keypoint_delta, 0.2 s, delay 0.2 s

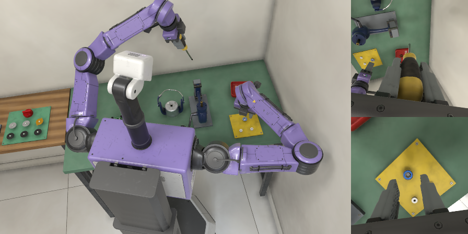R 204 1202 844, 10 97 22, 90 1 -44, 36. L -63 883 983, 25 94 24, 17 -29 94, 30. Base. Camera 1281, -8 82 57, 100 9 0

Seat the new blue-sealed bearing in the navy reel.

R503545514504501498496501502 L500500500495508473505491528 B500500500
